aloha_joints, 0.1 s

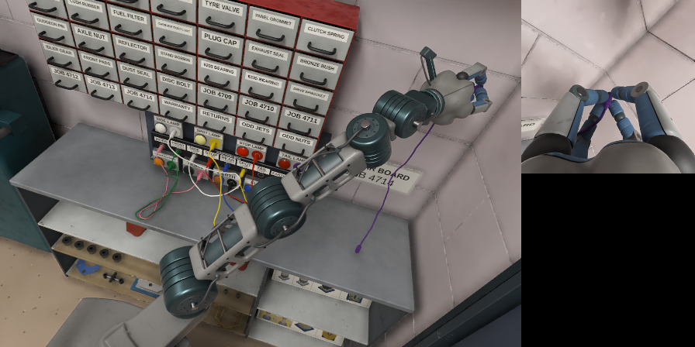R joints 23 28 33 24 -15 33 98, 674 -526 1335, 78 -63 -1, -63 -78 0, 6, tips 0 -12 156, 20 0 158, 0 13 157, -21 0 157. Torso joints 442. Base. Camera -97 -232 1644, 70 12 -70, 31 -94 14
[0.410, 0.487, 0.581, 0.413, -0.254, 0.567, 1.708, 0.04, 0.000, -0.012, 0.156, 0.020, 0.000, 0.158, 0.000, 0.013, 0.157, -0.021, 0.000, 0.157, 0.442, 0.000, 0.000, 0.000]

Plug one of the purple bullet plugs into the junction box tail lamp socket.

[0.287, 0.643, 0.587, 0.470, -0.282, 0.498, 1.708, 0.00, 0.000, 0.016, 0.137, 0.021, 0.000, 0.158, 0.000, -0.029, 0.121, -0.020, 0.000, 0.157, 0.442, 0.000, 0.000, 0.000]
